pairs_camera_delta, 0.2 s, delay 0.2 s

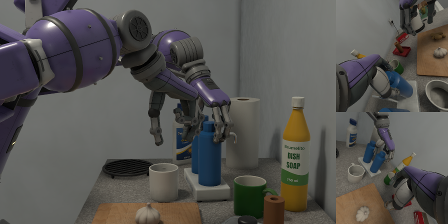R 11 47 786, 1 99 17, 85 -10 51, 50, tips 15 14 124, 24 79 125, 6 79 125, -10 40 66. L 100 55 969, 1 99 16, -60 -12 79, 46, tips 15 -15 124, 23 -77 125, 5 -76 125, -10 -40 59. Base. Camera 371, -1 -99 -17

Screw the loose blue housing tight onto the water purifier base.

R: position x=+1 y=+1 z=+0 rotation rx=+0.0 ry=+0.0 rz=+0.1 grip=+1 thumb thumb_x=+0 thumb_y=+0 thumb_z=+0 index index_x=+0 index_y=+0 index_z=+0 middle middle_x=-1 middle_y=+1 middle_z=+0 ring ring_x=+0 ring_y=+0 ring_z=+0 | L: position x=+1 y=+11 z=+2 rotation rx=+0.3 ry=+9.0 rz=+1.9 grip=-15 thumb thumb_x=+5 thumb_y=-45 thumb_z=-16 index index_x=-2 index_y=+24 index_z=-6 middle middle_x=+0 middle_y=+22 middle_z=-8 ring ring_x=+0 ring_y=-1 ring_z=-2
